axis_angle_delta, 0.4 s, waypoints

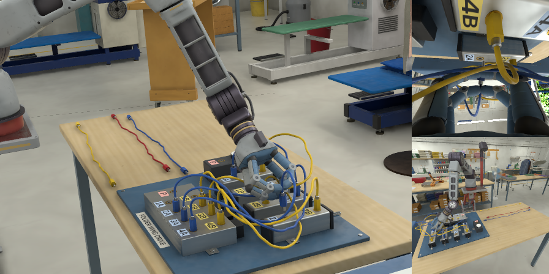R 725 -454 93, 13 -74 -66, 98 18 0, 0, tips 18 -4 131, 18 5 131, -18 7 131, -18 -7 131. Base. Camera 151 -1615 661, 32 89 -31, 93 -36 -7

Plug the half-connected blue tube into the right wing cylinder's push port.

position: 0.0 0.0 0.0; rotation: -0.98 0.21 -0.02 0.3; thumb: 0.0 2.4 -2.3; index: 0.0 -3.6 -3.8; middle: 0.0 -3.5 -3.5; ring: 0.0 3.5 -3.7
base: 0.0 0.0 0.0
